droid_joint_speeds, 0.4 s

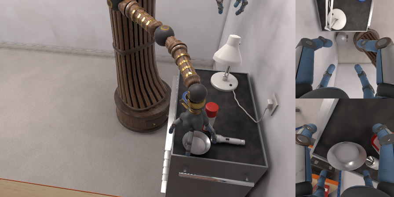R joints -7 87 91 32 93 80 119, 957 -369 1009, 11 -2 -99, 81 58 8, 195, tips 0 -110 179, 109 0 179, 0 109 179, -109 0 179. L joints 39 118 -72 91 -61 105 -29, 639 131 1406, 0 0 -100, 0 -100 0, 101, tips 0 60 179, 60 0 179, 0 -60 179, -61 0 179. Torso joints 366. Camera 1356 -938 2005, -54 40 -74, 59 80 0

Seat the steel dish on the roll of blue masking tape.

[0.02, -0.04, 0.01, -0.04, 0.01, -0.04, 0.01, 0.00, 0.000, 0.000, 0.000, 0.000, 0.000, 0.000, 0.000, 0.000, 0.000, 0.000, 0.000, 0.000, 0.00, 0.00, 0.00, 0.00, 0.00, 0.00, 0.00, 0.48, 0.000, 0.000, 0.000, 0.000, 0.000, 0.000, 0.000, 0.000, 0.000, 0.000, 0.000, 0.000, 0.000]
